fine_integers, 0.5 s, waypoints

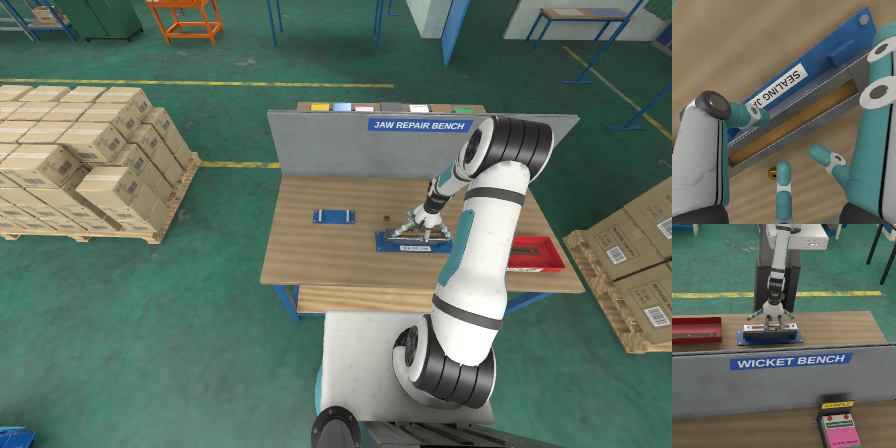R 565 -146 95, 0 0 -100, 100 -1 0, 60, tips 0 -37 139, 113 -37 129, 22 30 139, -23 31 140, -112 -36 130. Base. Camera 15 188 944, 56 1 -83, 3 -100 0
56454,-14582,9509,-22292,-22134,28,5955,0,-3740,13919,11278,-3657,12902,2217,3034,13918,-2261,3098,13961,-11235,-3648,12968,0,0,0

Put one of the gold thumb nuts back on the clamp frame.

56474,-14600,12694,-22277,-22125,39,5979,0,-3715,13923,11251,-3591,12950,2282,3082,13980,-2237,3074,13949,-11367,-3735,12840,-9,-16,1
